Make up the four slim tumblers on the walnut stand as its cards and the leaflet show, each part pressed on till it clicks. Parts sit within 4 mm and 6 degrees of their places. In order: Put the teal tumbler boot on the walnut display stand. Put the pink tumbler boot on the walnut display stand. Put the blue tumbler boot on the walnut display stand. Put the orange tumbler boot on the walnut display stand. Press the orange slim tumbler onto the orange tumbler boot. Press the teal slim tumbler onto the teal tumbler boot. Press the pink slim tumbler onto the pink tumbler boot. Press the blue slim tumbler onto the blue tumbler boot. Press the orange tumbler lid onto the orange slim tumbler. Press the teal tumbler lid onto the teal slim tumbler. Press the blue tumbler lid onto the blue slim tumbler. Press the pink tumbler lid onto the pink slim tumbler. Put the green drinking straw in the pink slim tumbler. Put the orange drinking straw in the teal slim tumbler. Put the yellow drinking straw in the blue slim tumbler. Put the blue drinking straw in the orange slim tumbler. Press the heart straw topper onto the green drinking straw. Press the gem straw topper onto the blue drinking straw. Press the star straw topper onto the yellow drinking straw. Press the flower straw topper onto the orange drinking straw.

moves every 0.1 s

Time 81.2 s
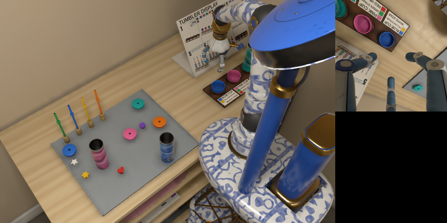C552 R547757515501600501426501432068t500458647i536521647m464521646e570651450

R456499465
R456499466
R456500465
R455500465
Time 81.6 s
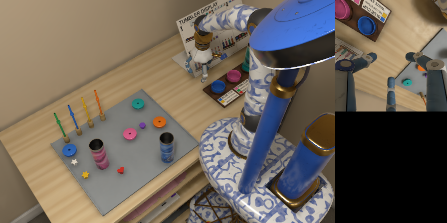C552 R528757500501600501426501432068t500458647i536521647m464521646e566650443

R456500466
R456500466
R455500465
R456501465499500501500
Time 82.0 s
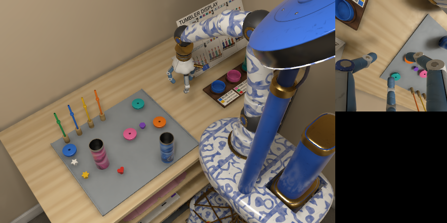C552 R509757486501600501426501432068t500458647i536521647m464521646e562650442

R456501465
R456501465
R456501465
R456501465
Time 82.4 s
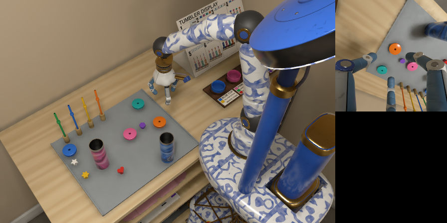C552 R491757471501600500426501432068t500458647i536521647m464521646e554652444

R456501466
R456501465
R457501465
R456501465
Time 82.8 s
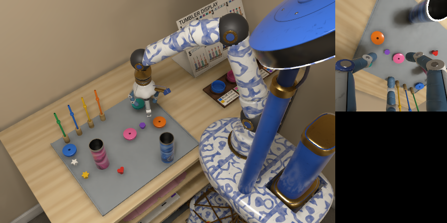C552 R472758456501600500426501432068t500458647i536521647m464521646e543656447

R456501465
R457501465
R456500465
R456499466
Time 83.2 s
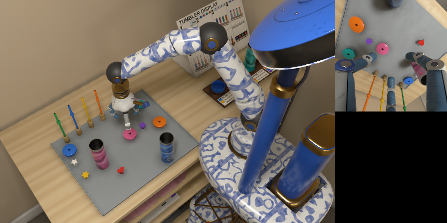C552 R453758441501600500426501432068t500458647i536521647m464521646e528664446

R457499466
R457499465
R459501467
R464503471
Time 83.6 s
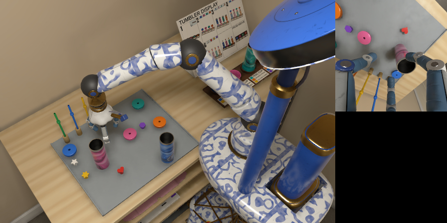C552 R435758426501600500426501432068t500458647i536521647m464521646e512675440

R473508479
R483511487
R492507495
R497502499
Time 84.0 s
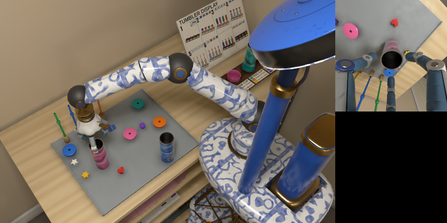C552 R427762420501600501426501432068t500458647i536521647m464521646e505683435

R500500500
hold
R500502501
R500512500
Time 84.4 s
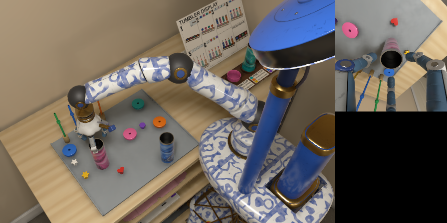C552 R427762420500600500426501432068t500458647i536521647m464521646e505683435

R500523500
R501527499
R501523500
R501514500
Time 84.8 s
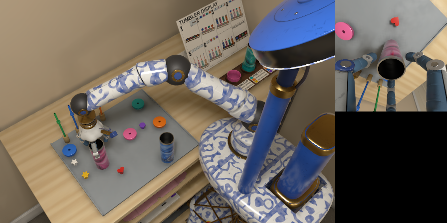C552 R427771419500600501427501432068t500458647i536521647m464521646e503686436

R500505500
hold
hold
Rt500505500i495497500m504498500
hold
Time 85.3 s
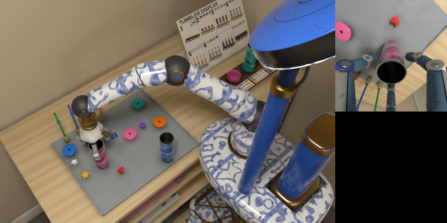C552 R427773419500600500427501432066t500459647i536521647m464521646e503686436

Rt500505500m504498500
Rt500506500i495497500m504498500
Rt500506500i495497500m504498500
Rt500506500i495497500m504498500
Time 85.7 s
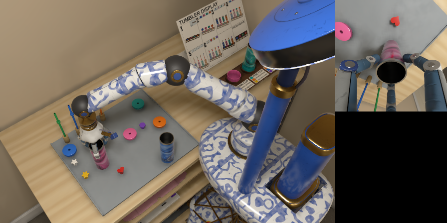C552 R427773419500600500427500432055t500466647i531518647m469518647e503686436

Rt500506498i493496497m506496498
Rt500518493i477487490m522487491
Rt500529486i465479479m535479481
Rt500532484i461477476m539478477
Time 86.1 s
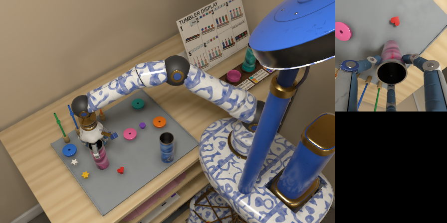C552 R427773419500600500427501432051t500469646i529517646m470517646e503686436

R501494500i462477476
R502485501
R507480505t500530486
R517480513
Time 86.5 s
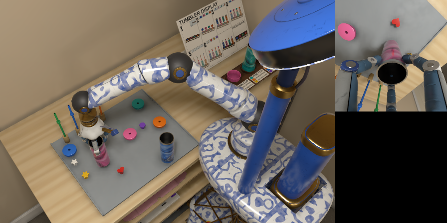C552 R429768421500600500427500432050t500469646i529517646m470518646e505683436

R528483522
R538487529
R543492532
R545494535
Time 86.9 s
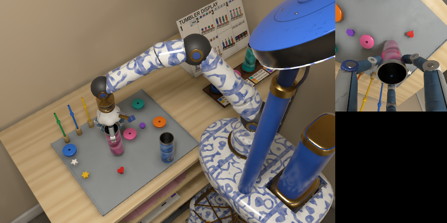C552 R445763433499600500426500432050t500469646i529517646m470518646e518671443

R546495536
R546495536
R546495536
R545495535
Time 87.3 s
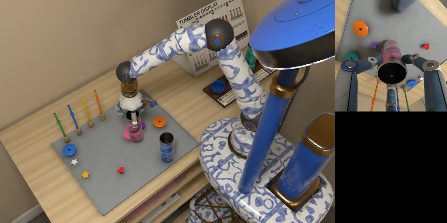C552 R464761448499600500426500432050t500469646i529517646m470518646e534660447

R545495535
R545495536
R545495536
R545495536
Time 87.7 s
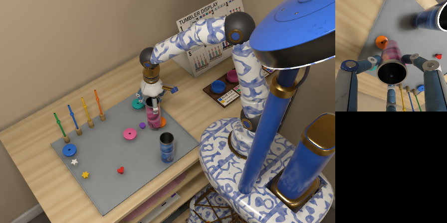C552 R483760463499600500426499432050t500469646i529517646m470518646e548654446

R545495536
R546496537
R545497536
R545497536
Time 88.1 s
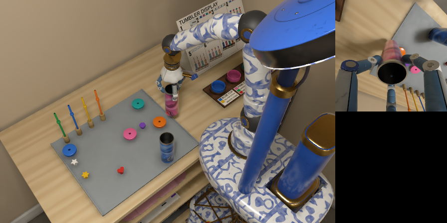C552 R502758478499600500426499432050t500469646i529517646m470518646e559650442

R545497536
R545497536501500499500
R545498536
R546498536m539479476
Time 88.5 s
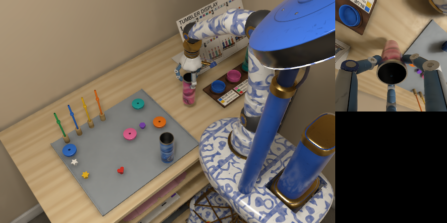C552 R521758494499600500426499432050t500469646i529517646m470518646e564649441

R545498536
R545498536
R546498537
R545497537
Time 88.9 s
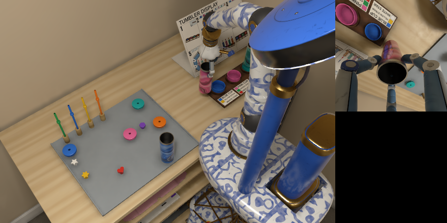C552 R540757509500600500426499432050t500469646i529517646m471518646e568650445

R545497536
R545496536
R545495535501500499500e513506520
R546495536
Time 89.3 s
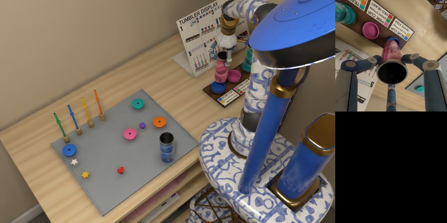C552 R560755524500600500427500432050t500469646i529517646m471518646e572652453

R543496534i461478476m538478477
R539497531
R532501526
R522507518
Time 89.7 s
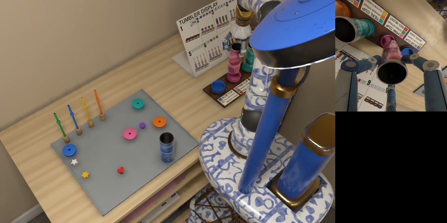C552 R575755536500600500427500432050t500469646i529517646m470518646e577656462

R512508510
R504504504
hold
R500499499
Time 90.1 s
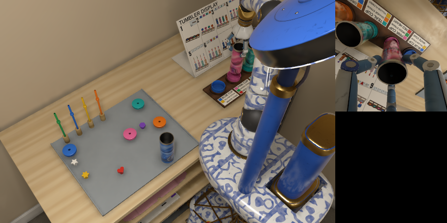C552 R577757538500600500427500432050t500469646i529517646m470518646e579658465

hold
hold
R500511501
R501521501500500501500
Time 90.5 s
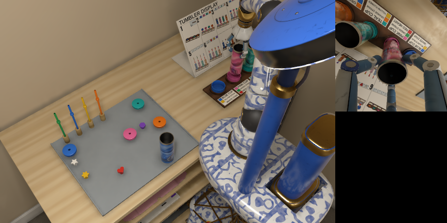C552 R577760538500600500427500432050t500469646i529517646m470518646e579658466

R501522501
R501518500
R500516500500500500500
R500517500
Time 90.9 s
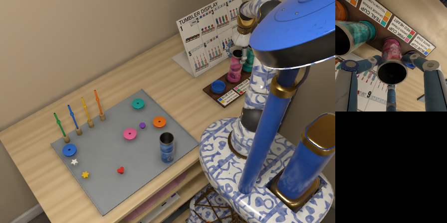C552 R577768538499600500427499432050t500469646i529517646m470518646e580661470

R500515500
R500512499
R500512499
R500515500
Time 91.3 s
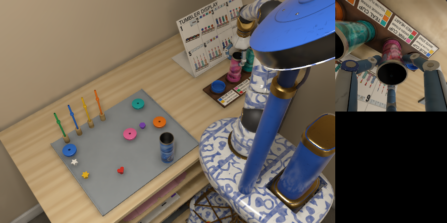C552 R577772538499600501427500432050t500469646i529517645m470518645e580662472

R500514500t500530485i462477477m537478478
hold
hold
R499507499t500516495i479488492m521488493
R499501499t500500501i499500501m501500501
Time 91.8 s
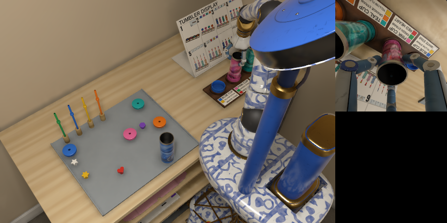C552 R577771538499600501427500432051t500469645i529517646m470518645e580662472

R500500499t500499500i500501500m500500501
Rt500499500i500501500m499500500
Rt500499499i501500499m499500499
R500500500t500498500i501501500m499501500
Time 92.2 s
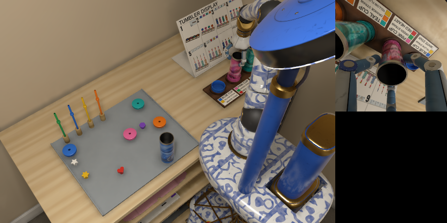C552 R577771538499600500427500432056t500466645i531519646m467519646e580662471

R500492500t500492500i505503500m495503500
R500483500t500491501i505503501m494503501
R500478499t500494501i504502501m496502501
R499477499m500500501
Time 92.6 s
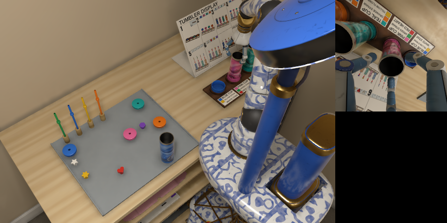C552 R577764538499600500426500432069t500458646i536521647m462522647e580660469

R497478496m501499500
R494480491
R486486480
R479492471
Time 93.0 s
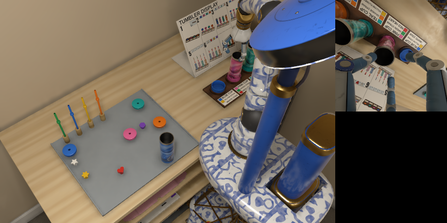C552 R573757532499600501426500432068t500458647i536521647m464521647e578656462

R473497463
R469500458
R467500456
R466500456
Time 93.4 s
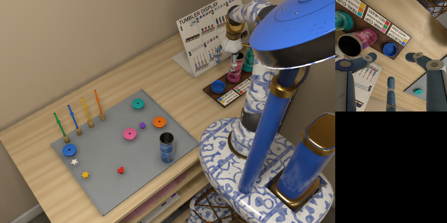C552 R562757517500600501426500432068t500458647i536521647m464521647e573651448

R466500457
R467500457
R466500457
R466500456
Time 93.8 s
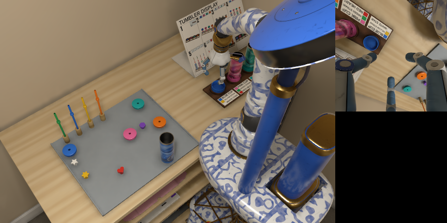C552 R546757496500600501426501432068t500458647i536521647m464521647e570648435

R466500456
R466499457
R466500456
R466501456
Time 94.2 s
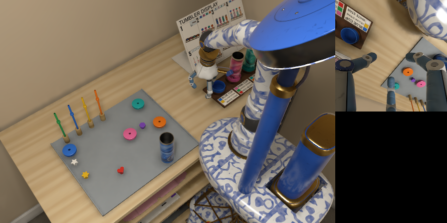C552 R532757478500600501426501432068t500458647i536521647m464521647e569647423

R467501456
R467501456
R467501456
R466502455e497501494
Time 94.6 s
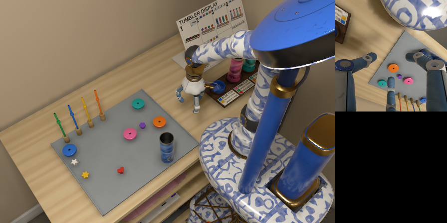C552 R518758459500600501426501432068t500458647i536521647m464521647e570647417

R466501455e496501498
R467501456498500501500e495500504
R467500455
R467499455
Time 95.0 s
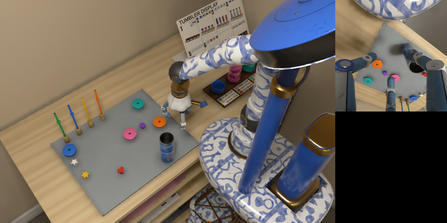C552 R505758441500600501426501432068t500458647i536521647m464521647e568648418

R469500459
R473503464
R479508473
R486511483
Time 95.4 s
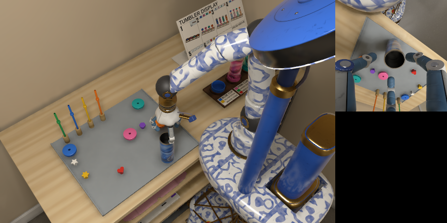C552 R495760427500600501426501432068t500458647i536521647m464521647e561648429

R492508491
R497503497
hold
hold
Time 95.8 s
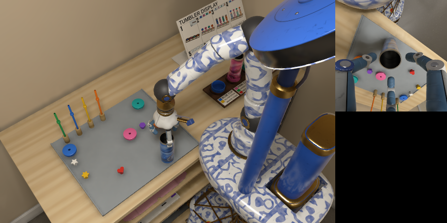C552 R494762426500600500426500432068t500458647i536521647m464521647e558649433

R501512501
R502524502
R501527502
R500524501
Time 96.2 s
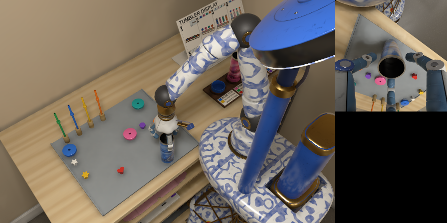C552 R495771426500600500427500432068t500458647i536521647m464521647e553651440

R500514500
hold
hold
hold
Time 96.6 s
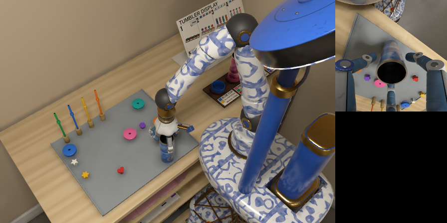C552 R495773426500600500427500432068t500458647i536521647m464521647e550652442

Rt500503500i498498500m502499500
Rt500505500i496497500m504498500
Rt500505500i496497500m504498500
Rt500505500i495497500m504498500
Rt500505500i495497500m504498500
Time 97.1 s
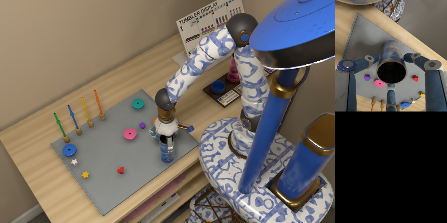C552 R495773426500600500427500432059t500464647i532519647m467519647e550652442

Rt500505500i495497500m504498500
Rt500501500i499500500m504498500
Rt500511496i484491494m514492495
Rt500524490i470482484m529483486
Rt500533484i460477474m538478476
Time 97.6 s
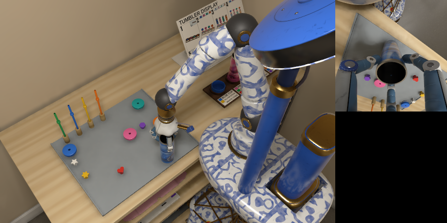C552 R495773426500600500427500432051t500467646i529517646m471517646e550652442

R500498500i461477475
R501490500t500531486i462477476
R502482502i462476476m537479478
R507480510
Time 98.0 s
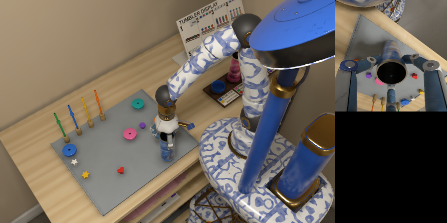C552 R495768427499600500426500432051t500468646i529518646m471517646e554651439

R513484520
R521491532
R526495541
R529496545
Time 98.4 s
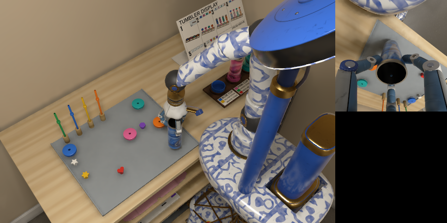C552 R504765441499600499426499432051t500468646i529518646m471517646e563648429

R531496547
R532494547
R531492547501500499500
R531492547
